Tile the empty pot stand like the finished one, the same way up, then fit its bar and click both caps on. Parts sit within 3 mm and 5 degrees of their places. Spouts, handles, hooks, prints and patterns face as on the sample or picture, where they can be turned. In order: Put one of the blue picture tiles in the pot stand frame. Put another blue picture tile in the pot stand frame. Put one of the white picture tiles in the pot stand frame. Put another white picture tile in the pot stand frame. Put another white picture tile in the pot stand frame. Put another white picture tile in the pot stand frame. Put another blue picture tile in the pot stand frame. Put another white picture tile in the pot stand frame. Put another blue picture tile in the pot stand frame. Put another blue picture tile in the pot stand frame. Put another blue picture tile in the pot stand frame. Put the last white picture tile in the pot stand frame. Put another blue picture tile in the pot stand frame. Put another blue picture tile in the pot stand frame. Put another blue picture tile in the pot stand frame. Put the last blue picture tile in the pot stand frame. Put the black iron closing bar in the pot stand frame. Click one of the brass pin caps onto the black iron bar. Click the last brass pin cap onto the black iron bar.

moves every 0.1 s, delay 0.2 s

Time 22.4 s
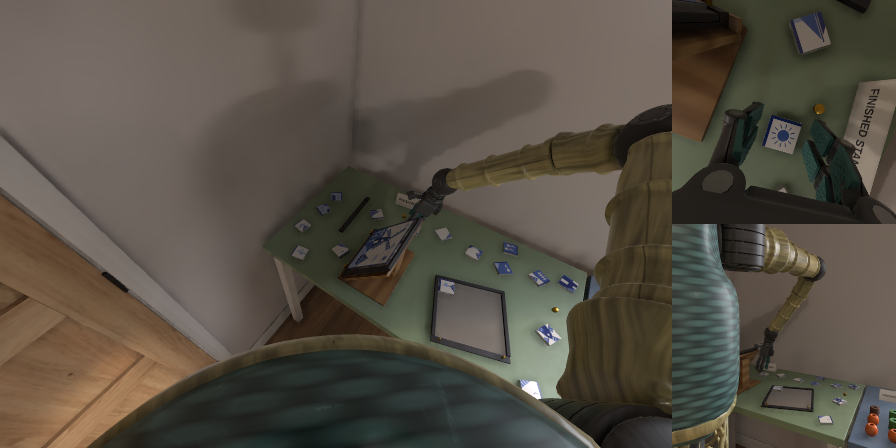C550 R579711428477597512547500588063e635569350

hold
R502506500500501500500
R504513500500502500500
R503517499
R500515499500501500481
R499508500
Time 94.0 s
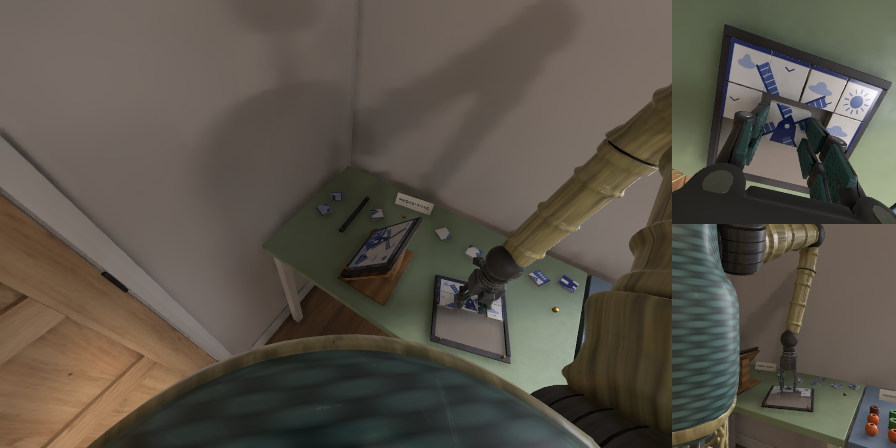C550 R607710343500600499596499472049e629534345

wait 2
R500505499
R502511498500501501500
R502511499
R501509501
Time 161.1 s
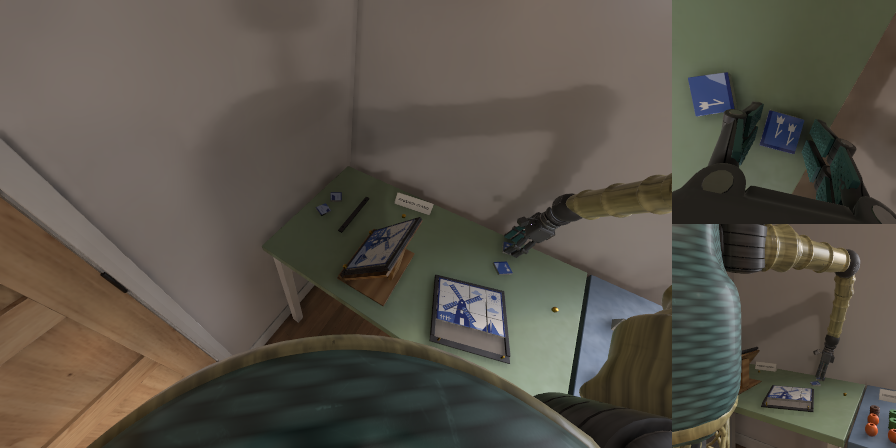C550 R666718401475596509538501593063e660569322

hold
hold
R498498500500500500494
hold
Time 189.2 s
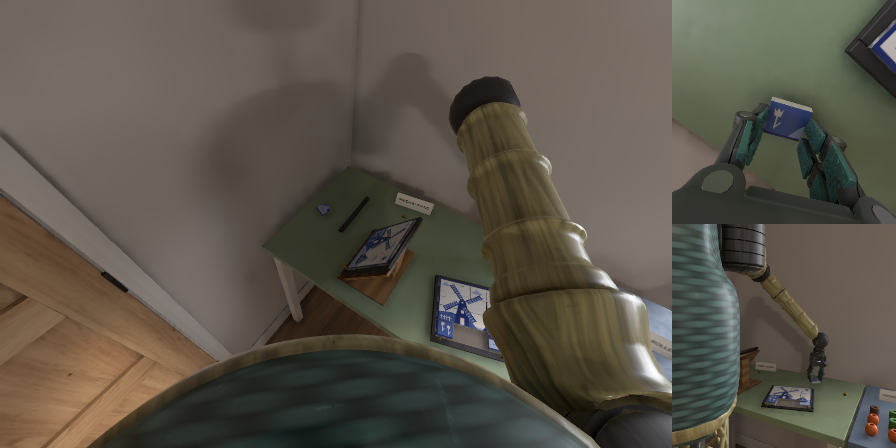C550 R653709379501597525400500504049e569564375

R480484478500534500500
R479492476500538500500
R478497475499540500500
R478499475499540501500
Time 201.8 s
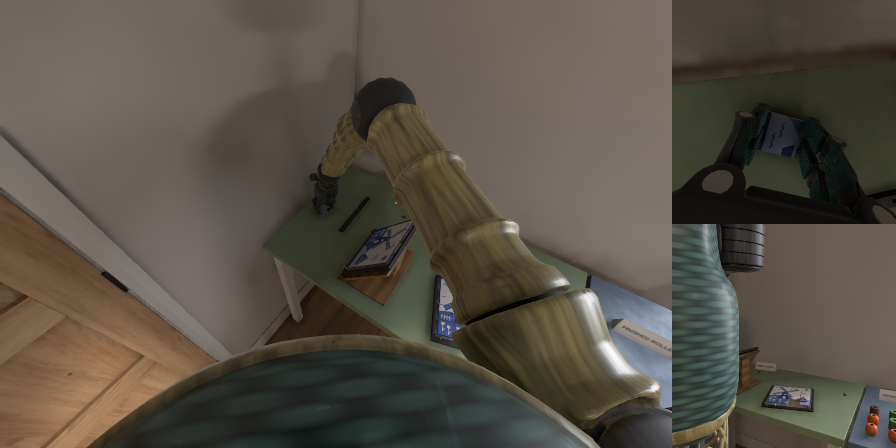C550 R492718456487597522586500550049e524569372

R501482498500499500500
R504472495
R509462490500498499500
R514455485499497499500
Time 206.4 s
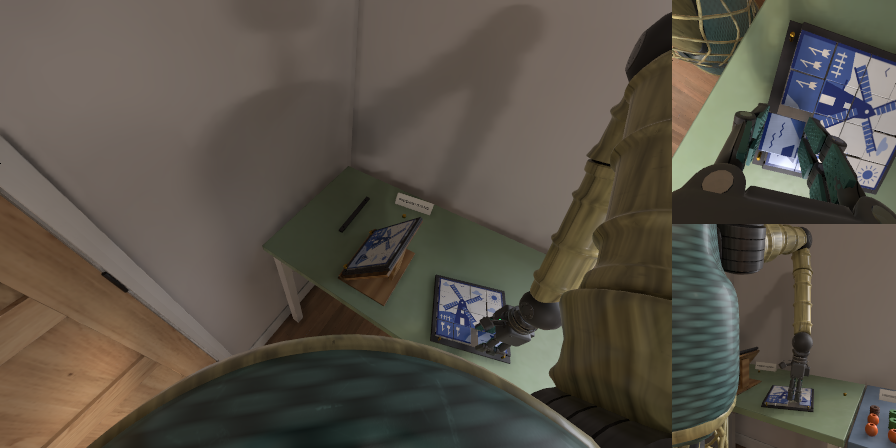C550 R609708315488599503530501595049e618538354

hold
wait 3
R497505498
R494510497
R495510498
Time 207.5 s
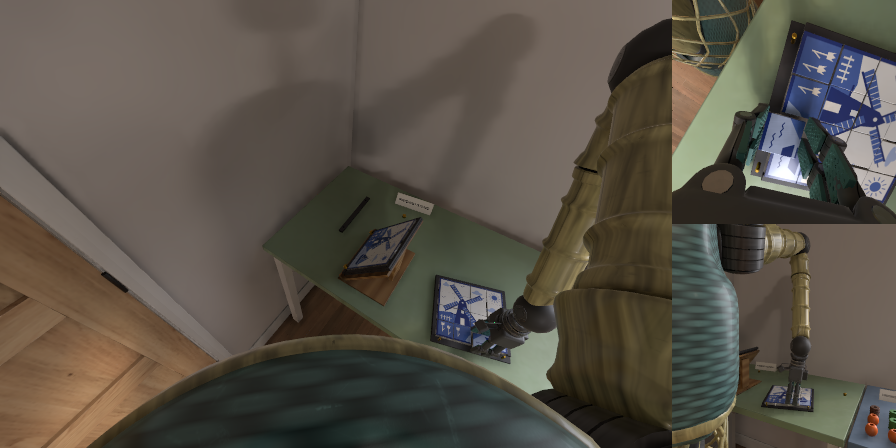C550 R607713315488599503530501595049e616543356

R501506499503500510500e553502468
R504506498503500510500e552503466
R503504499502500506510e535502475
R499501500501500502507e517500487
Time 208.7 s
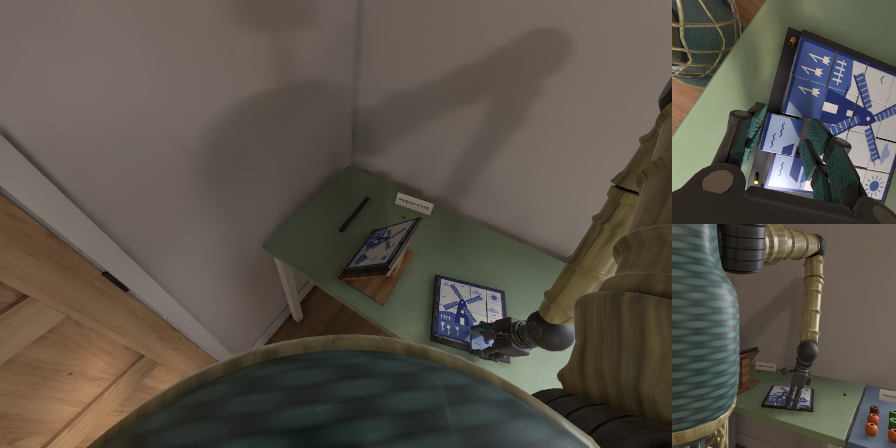C550 R606714314483596521532485593056e627549351

R500499508
R502499509
R504501508
R502501507
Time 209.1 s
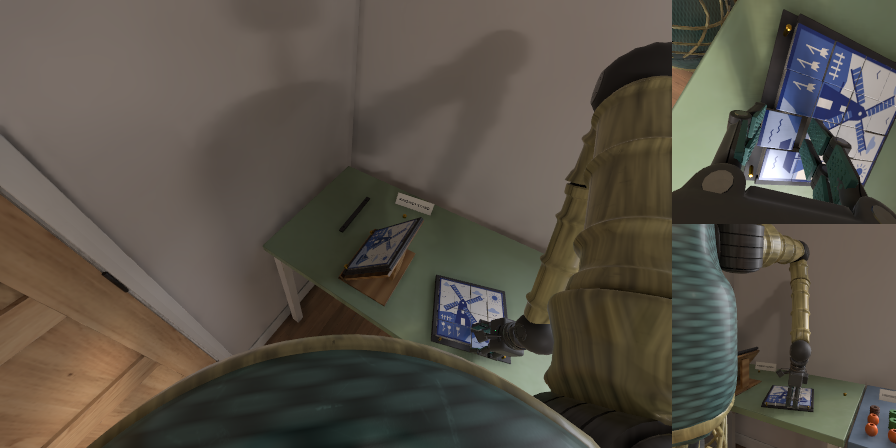C550 R609714317493597523531480593056e617550359

R499499505
Re504498497
hold
R501501499
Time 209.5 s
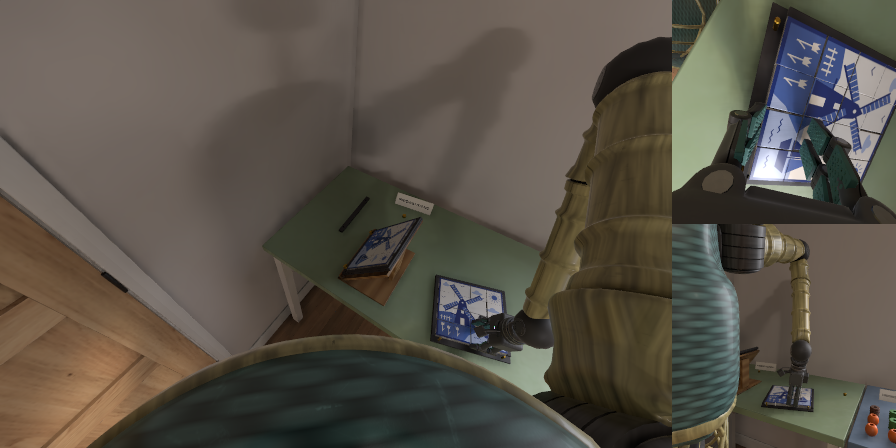C550 R609714319493597522531481593056e618549358

R501501500
hold
hold
R499498497
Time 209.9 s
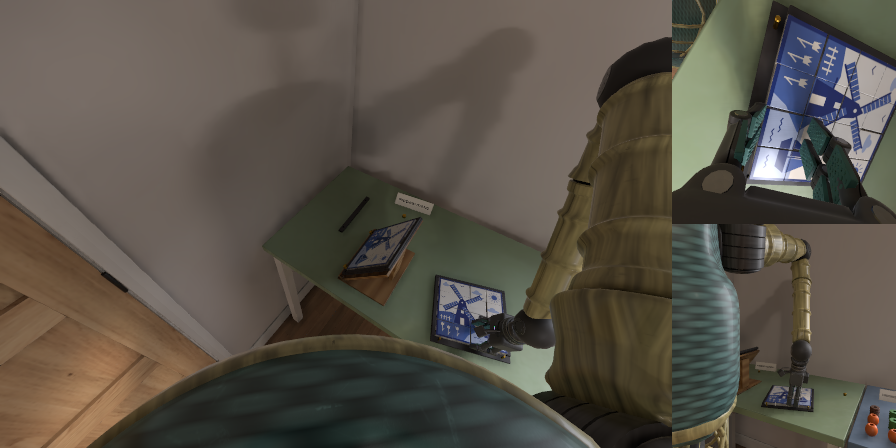C550 R609714318493597522531481593056e618549357

R499498496
R499496498
R499492501
R499485507500499500500
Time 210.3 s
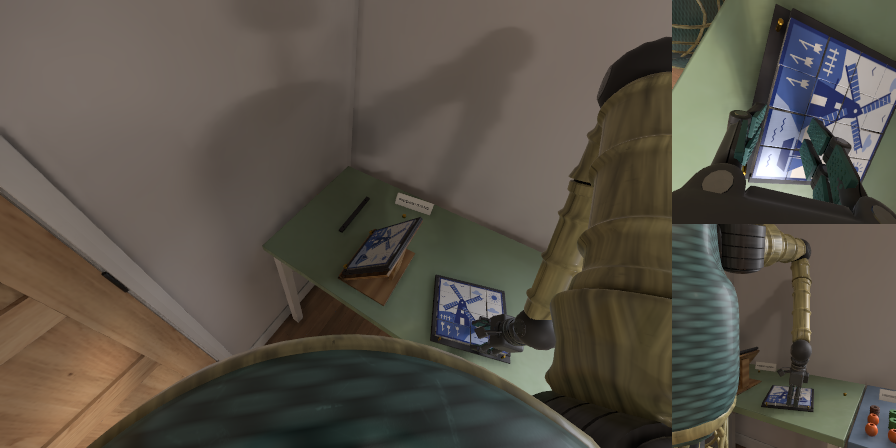C550 R609713318493597523531481593056e618549357

R499479515500497500476
R497477527499494500500
R496478539499492499500
R495483551498490499500
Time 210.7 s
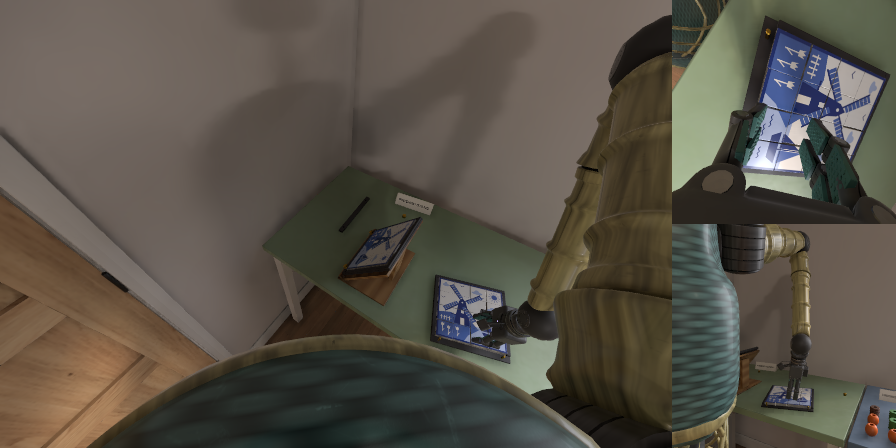C550 R608707322492597522528481594046e616541356

R495488559498488499500
R495493563498487499500e495479492
R494497564498487499500e506487491
R494499565498487499500e516495490
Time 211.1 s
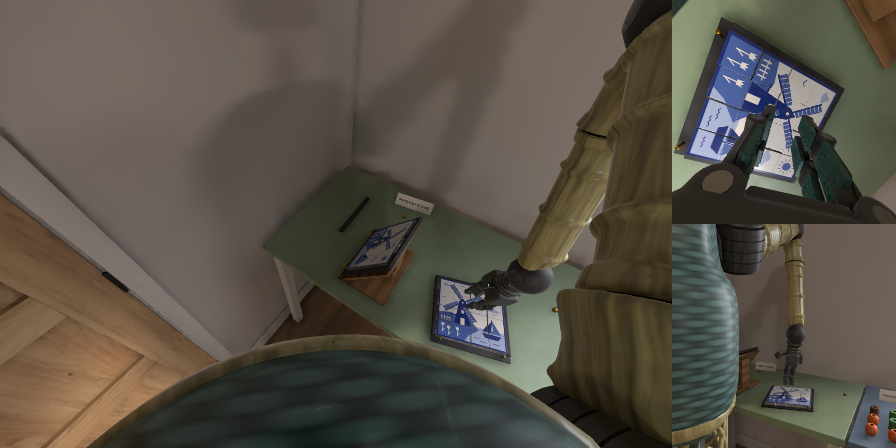C550 R607700348490598517509484598032e608524353

R494499565498487498500e525502488
R491498564498486498500e531509487
R488498563498486499500e531517490
R484499560499486498500e525523496
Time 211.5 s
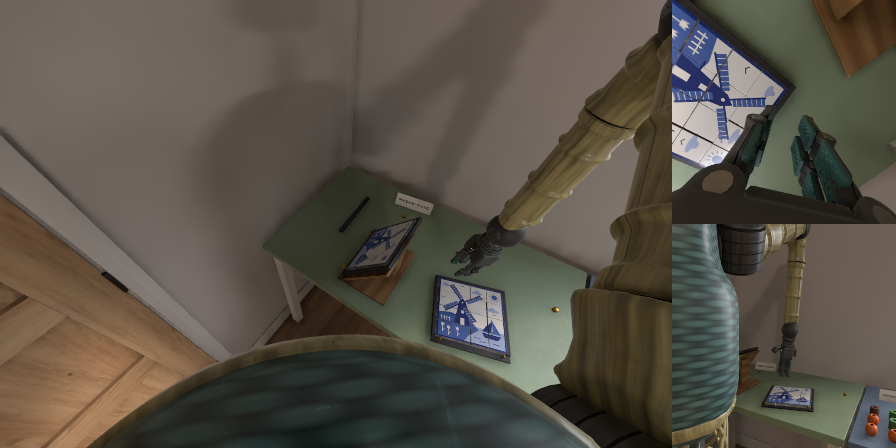C550 R604700376489599511488487599032e617525348

R478500557499486498500e514526503
R469500554499486498500e500525511
R461499550499486499500e487523517
R455499545499486499500e477519521
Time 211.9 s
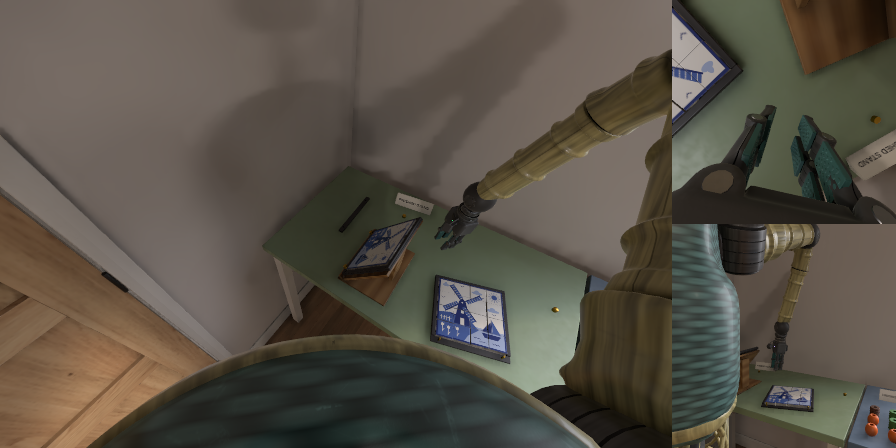C550 R597700399490599507470490595032e624533348

R450500541499486498500e469518524
R447500538500487498500e466518524
R445500536500487498500
R445500535500487498500
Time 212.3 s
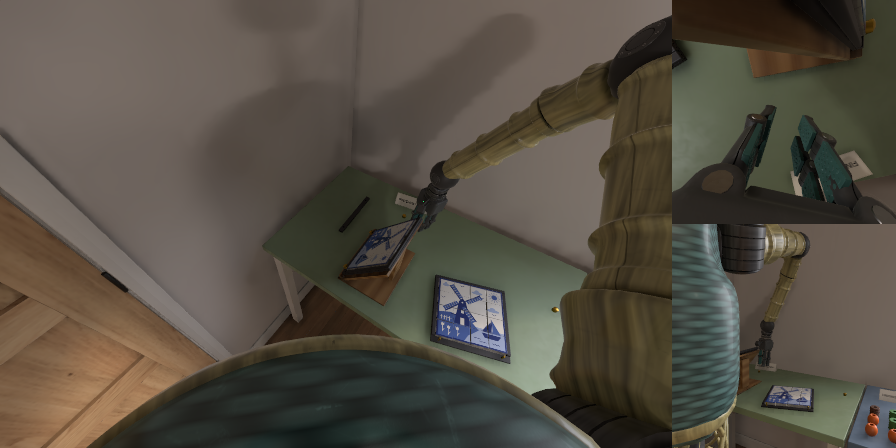C550 R578700419492600503450494587032e616542356

R445500534500487498500
R443500533500487498500
R443500532500486498500
R444503528500487498500
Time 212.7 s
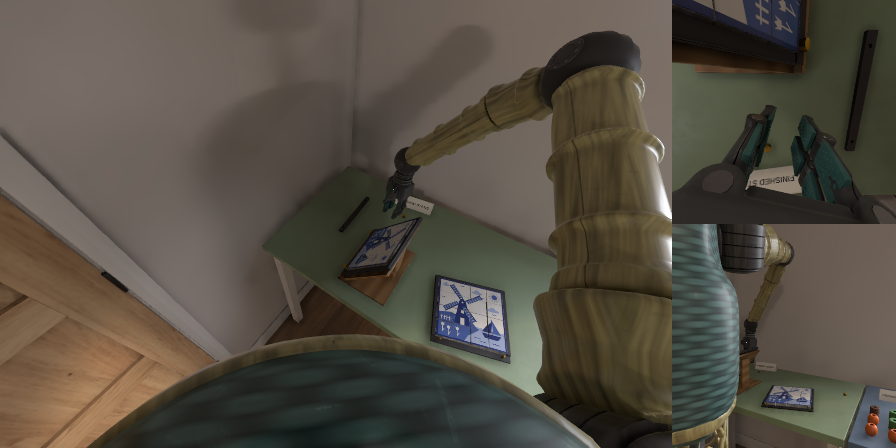C550 R555700434495600500434497575032e599550366

R449506522500488498500
R456512514501490499500
R465518508501492499500
R476520503501495499500
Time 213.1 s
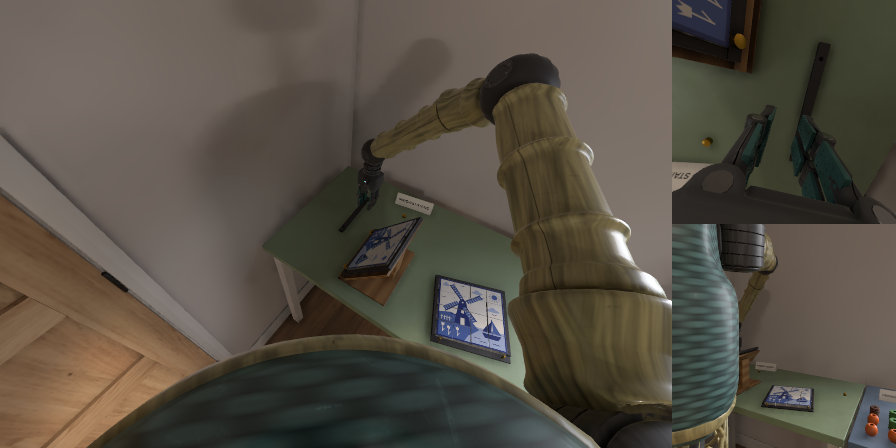C550 R531703447499600499420500560032e577562374

R486518501501497499500
R494513500e496512501
R499507500
R501503499
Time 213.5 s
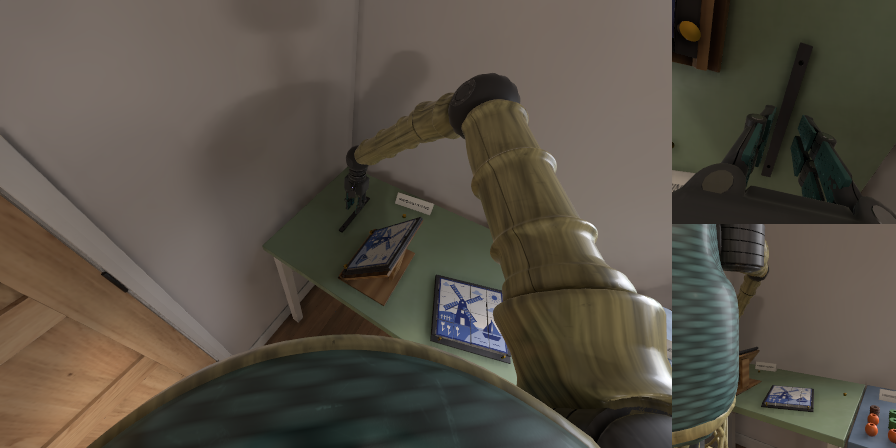C550 R524710448500600499417501555032e570570376

hold
hold
hold
hold
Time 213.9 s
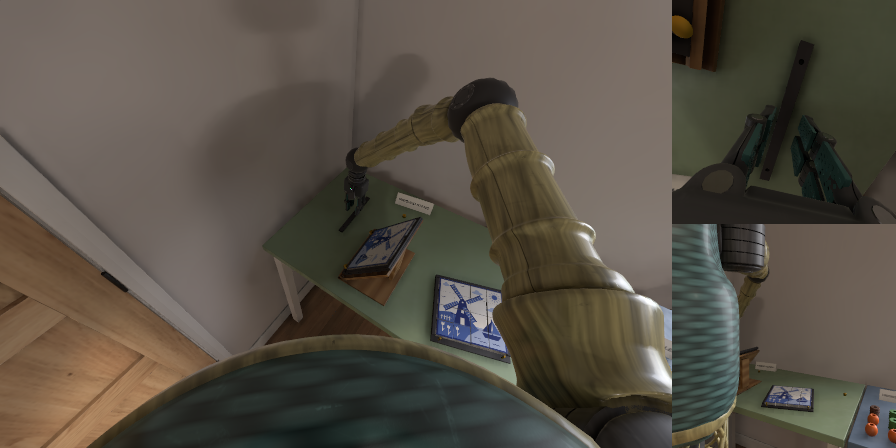C550 R524711448500600500417500556032e570570376

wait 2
R502507502
R503515503
R502519502
R501517501500500500468
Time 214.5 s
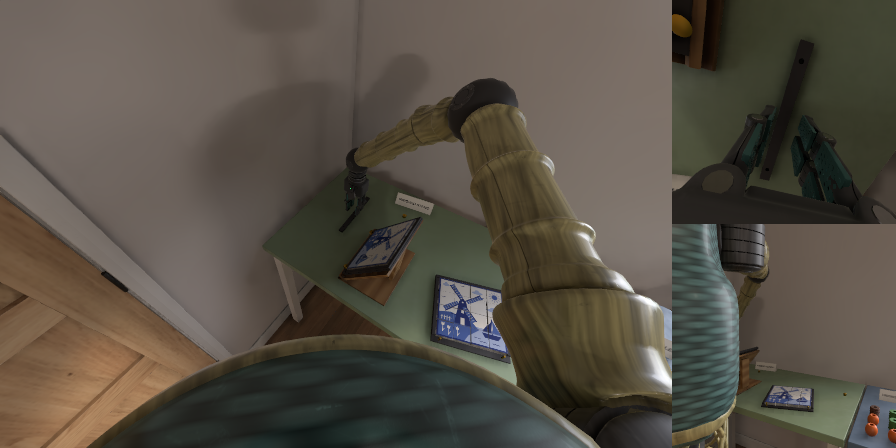C550 R524713448500600500417500556032e570573376

R500510499
R500502499
hold
hold
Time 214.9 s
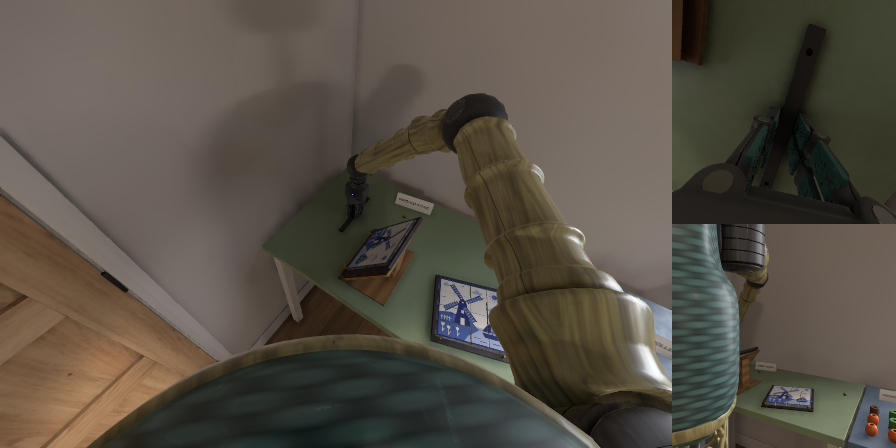C550 R525719449500600499417501556018e569577376

hold
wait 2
R500496500
R500491500
R501481499
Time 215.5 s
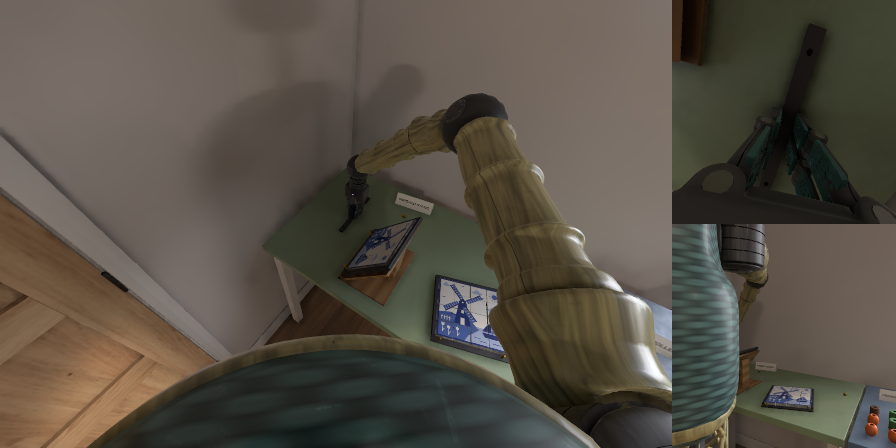C550 R525719449500600499417501556018e569577376

R502471497
R503457494500502500500
R506449490500504500500
R510443485499506500500e520448490
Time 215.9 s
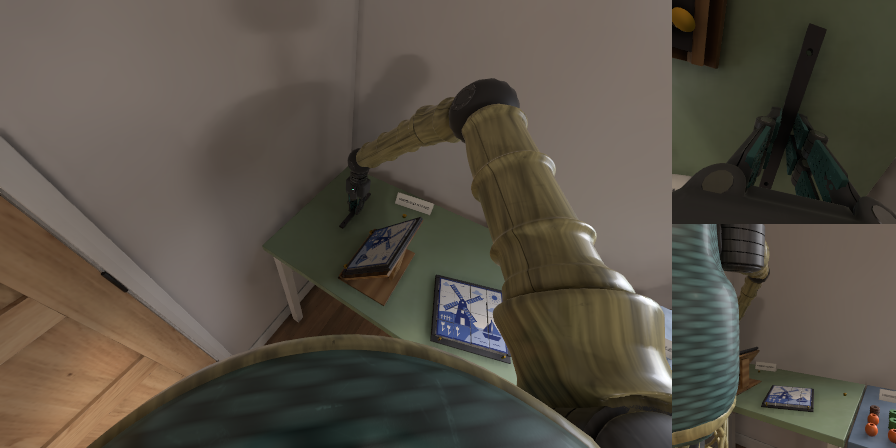C550 R526707447500600500418500557018e572566375

R512442480499508499500e521447487
R515443476499509499500e521445483
R517444473498510499500
R518444472498511499500
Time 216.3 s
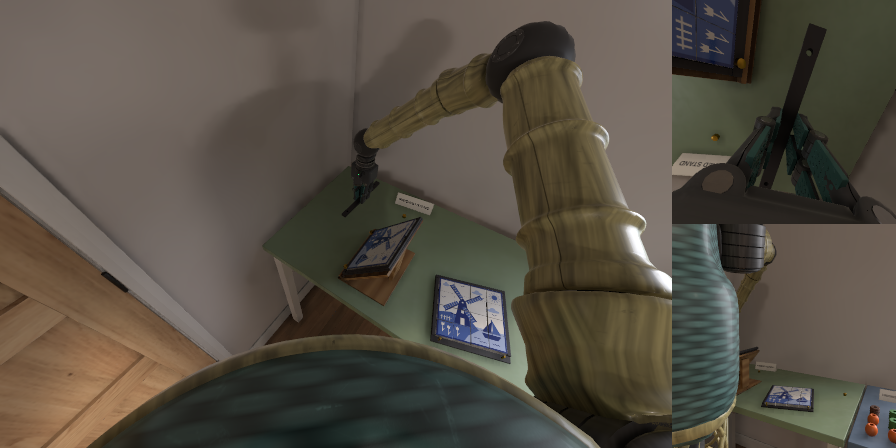C550 R530687441500600500423500564018e578549371

R519444471499511499500
R520446468499511499500
R521449466498512499500
R523454463498512499500
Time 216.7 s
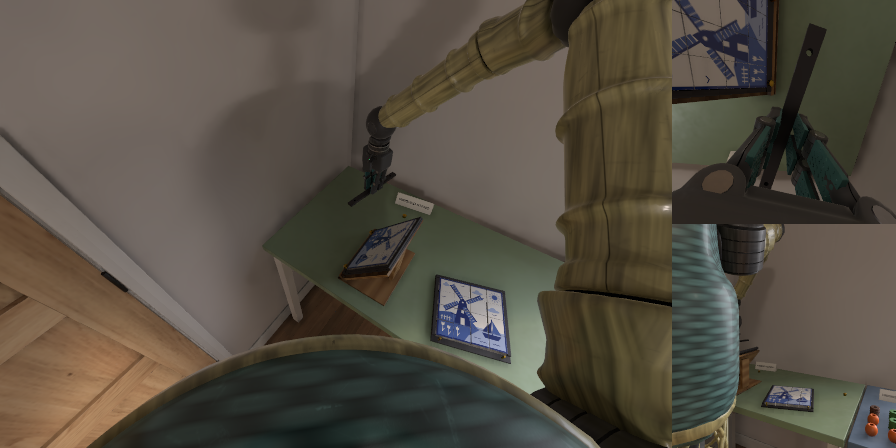C550 R538663428501600499434501575018e586525361

R526460459498512500500e526460465
R529469454499513500500e526464464
R531477451499513499500e523467464
R532487449498512499500
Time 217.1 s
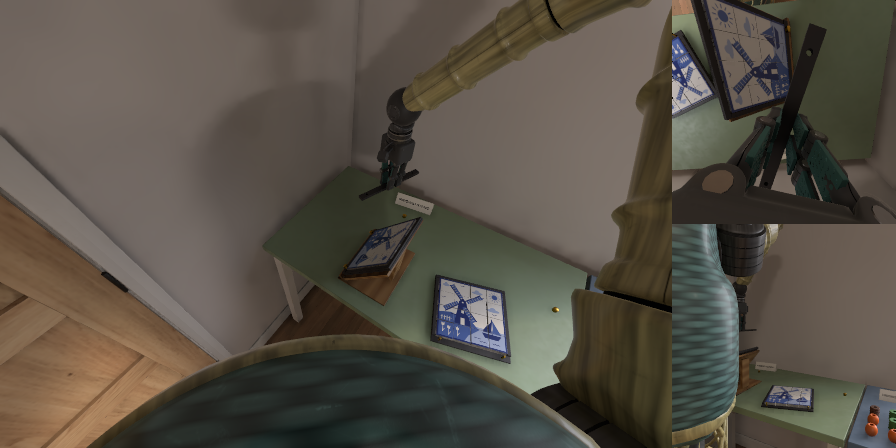C550 R548645412501600498449502586018e596505347

R533495448498512499500
R533505448499512499500
R533512448499512499500
R532520449498512499500
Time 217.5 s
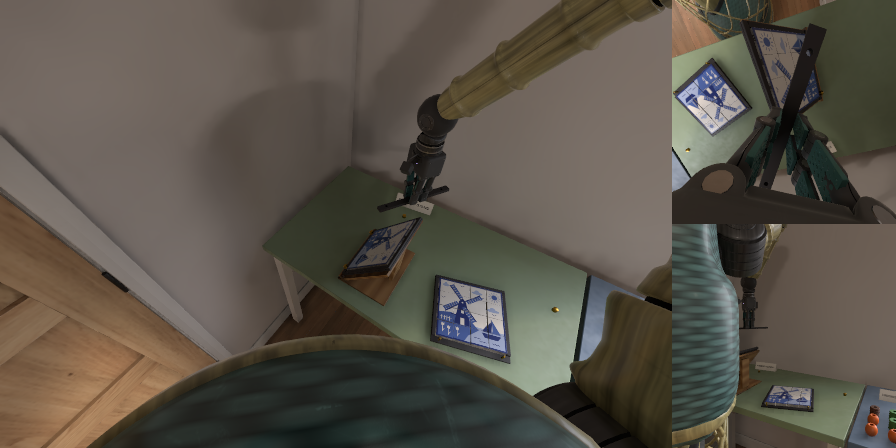C550 R561641390500600497465503594018e605492331

R531526451498512499500
R529532454499511499500
R527535456499511499500
R526538458499511499500
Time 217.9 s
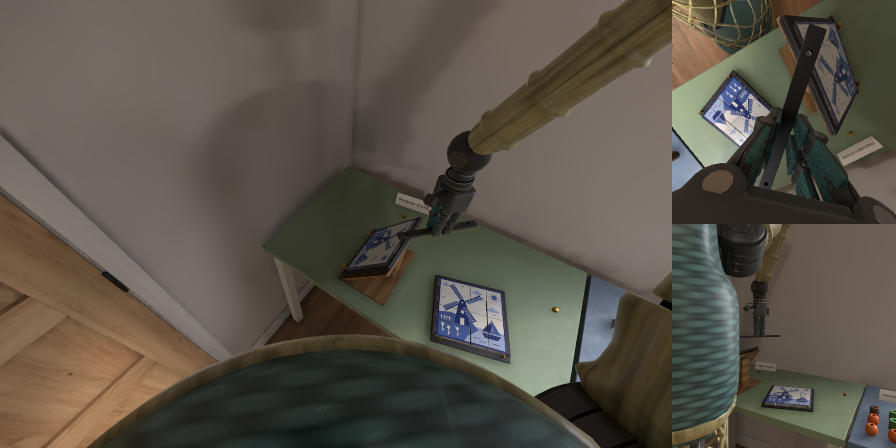C550 R575653366500600495484505599018e605487326

R525540459499511499500
R525541459499511499500
R525541459499511500500
R524541459499511500500
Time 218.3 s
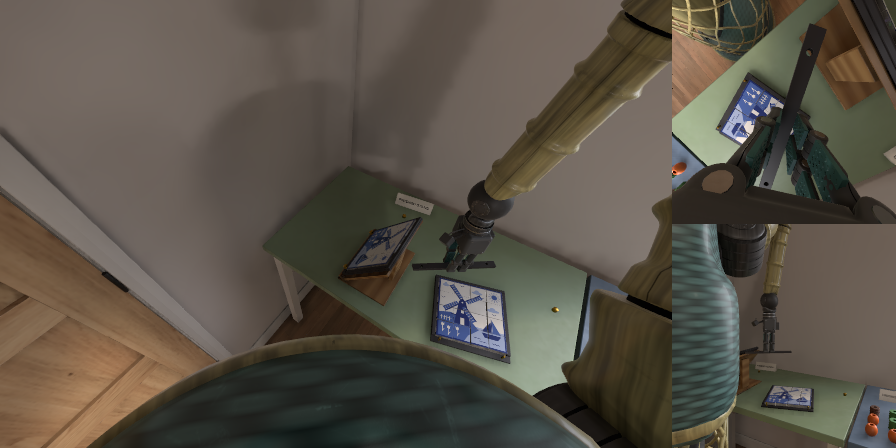C550 R585668350499600494499506600018e597491334

R525541459499510499500
R524542461499510499500
R522542463500510500500
R519541468500508500500
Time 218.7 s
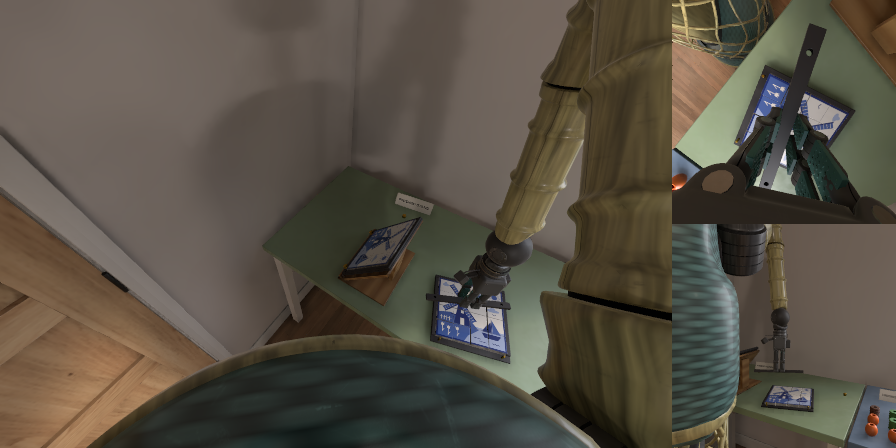C550 R597689330498600493518507598018e580515358

R515538475500506500500
R509531483499504499500
R505523489499503499500
R501514495
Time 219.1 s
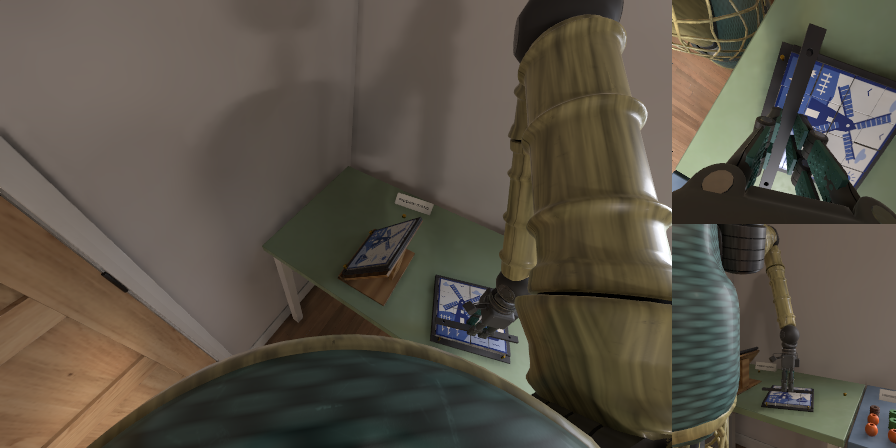C550 R603705319497600493528508596018e580539368

R500507498
hold
hold
hold
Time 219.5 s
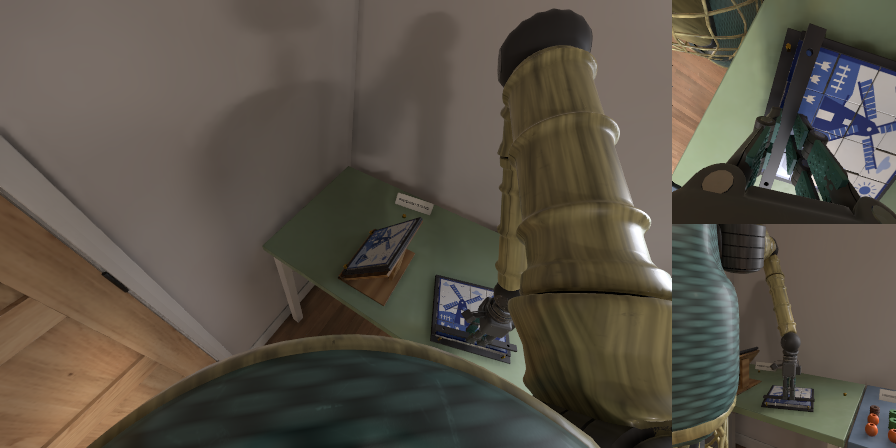C550 R604710317498600492529508595018e580545370

hold
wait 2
R497500494501500501500
R494501487
R493502486
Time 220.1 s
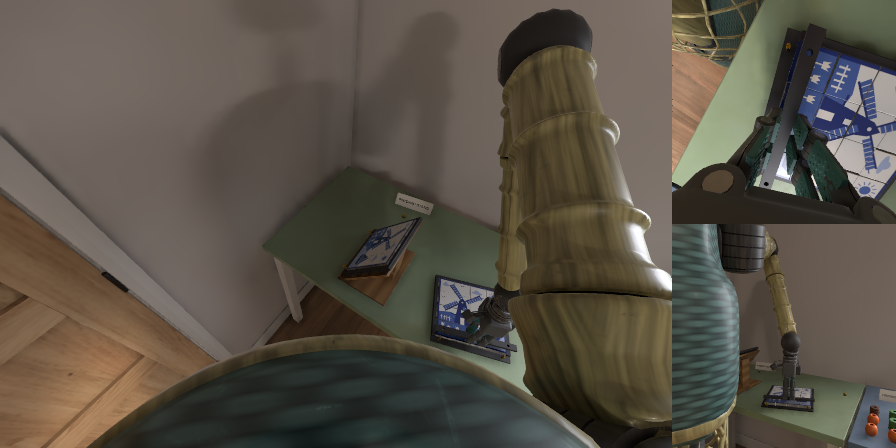C550 R604710317498600492529508595018e580545370

R494503489
R496503493
R499503497
R501502499
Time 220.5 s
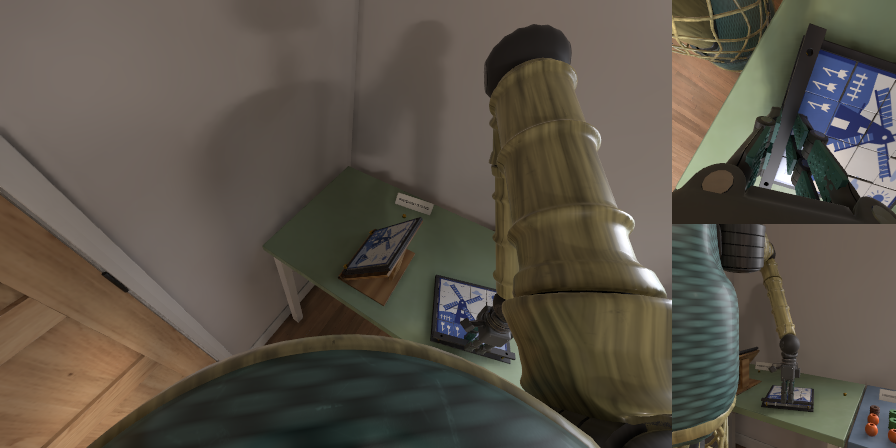C550 R602711312497600493529507595018e577550372

R501501500
hold
R499499501
R498500501
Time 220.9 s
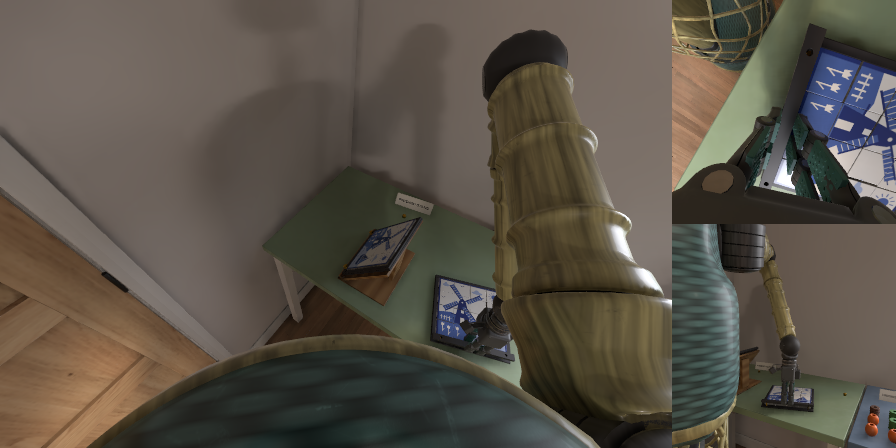C550 R602712312497600493529508595018e577551372

R498500501
R498500500
R498500499500500501500
hold
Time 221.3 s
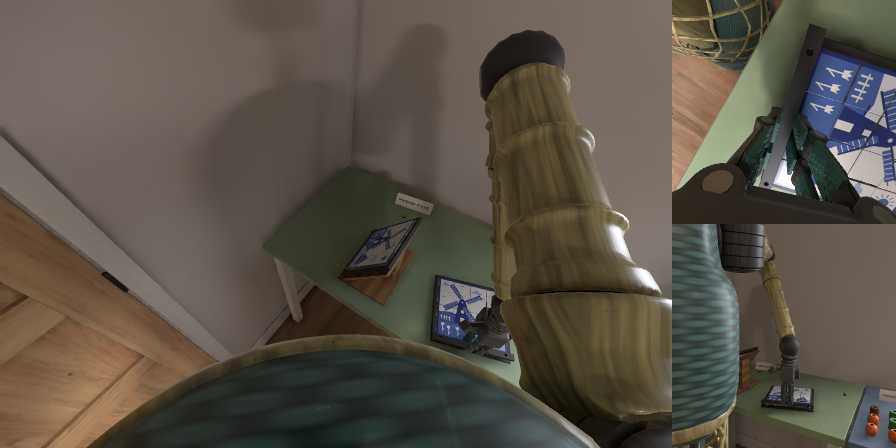C550 R601712312498600493529508595018e576552372

R499499499
R500499500
hold
R500500500
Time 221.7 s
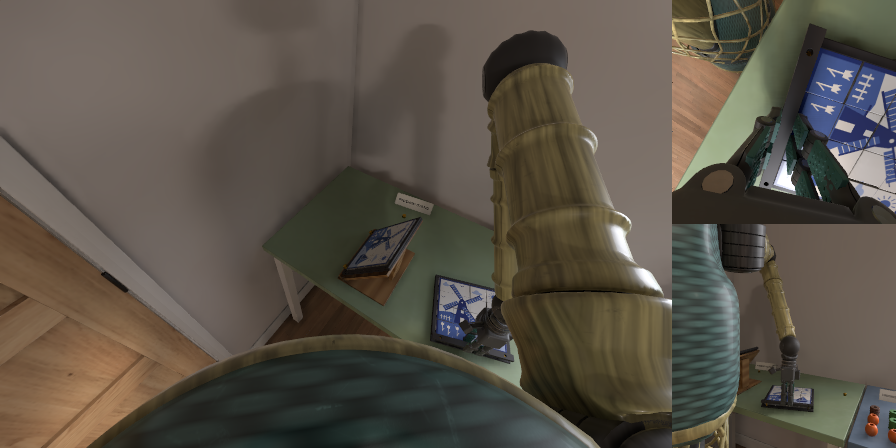C550 R601713312497600493529508595018e578552372

R499501500
hold
R499499499
hold
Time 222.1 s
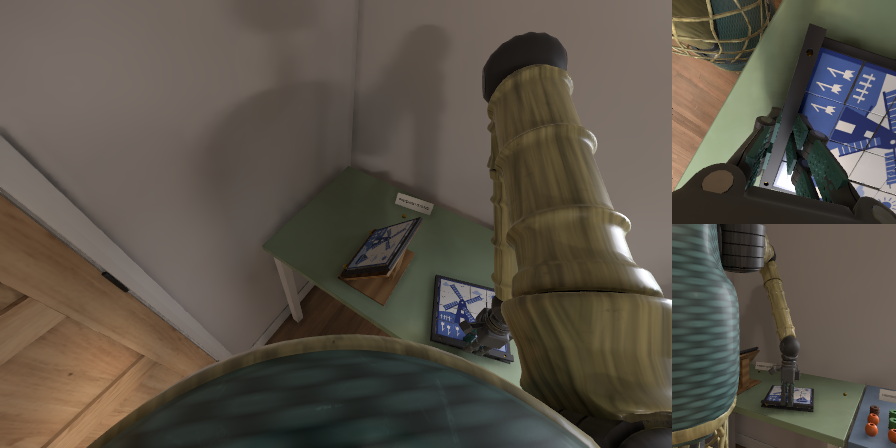C550 R601713312497600493529508595018e577552372

hold
hold
R499500499500500500510
R499500499500500500505
hold
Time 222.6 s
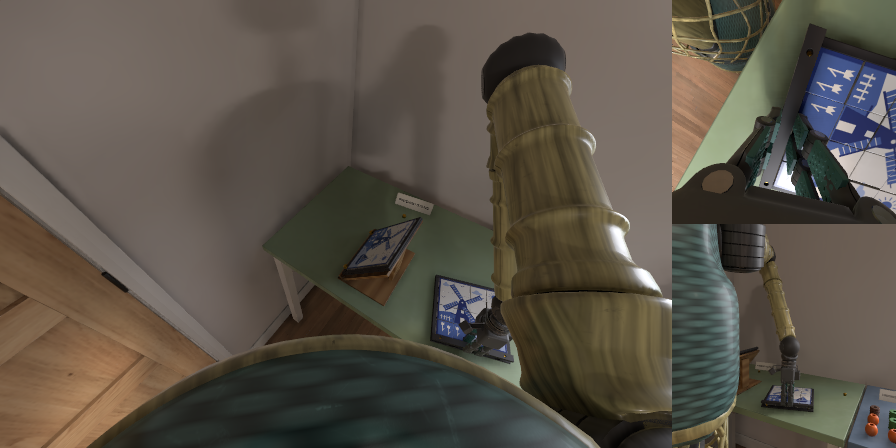C550 R601713312497600493529508595018e577552372

hold
R500496500
R500489500
R500488500
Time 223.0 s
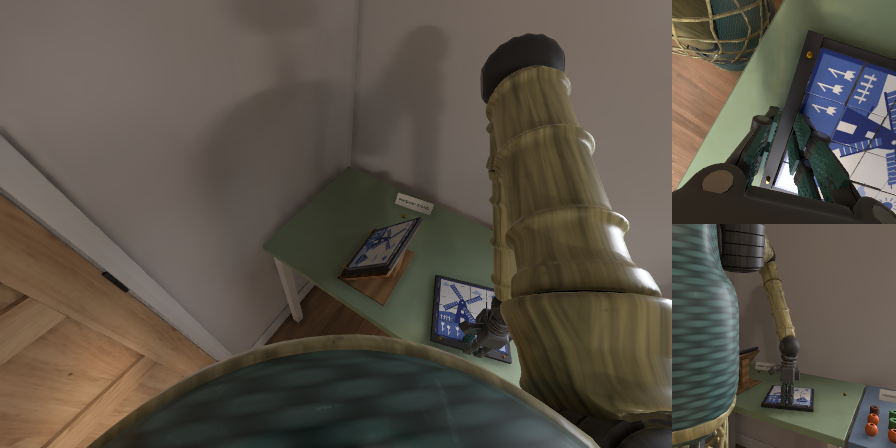C550 R601713312497600493529508595023e577553372

hold
hold
R500500500
hold
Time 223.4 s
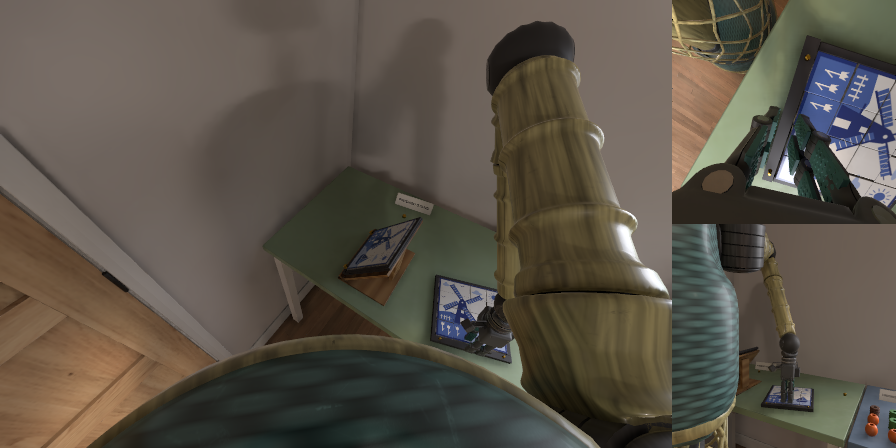C550 R601710312497600493529508595023e578549372

R499497500
R499495501
R500491505500502500509
R501486511500504500500
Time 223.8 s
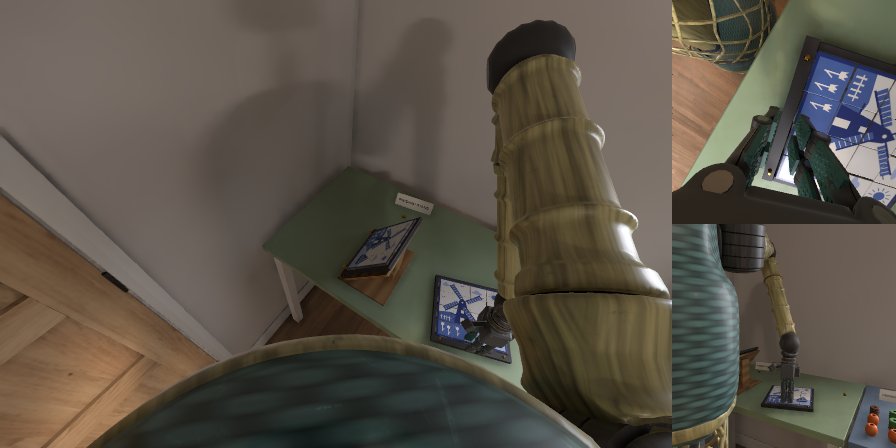C550 R601709312497600493529508595023e578548371

R501483521500507500500
R500483533501511499500
R500486545501515499500
R500491554501518500500
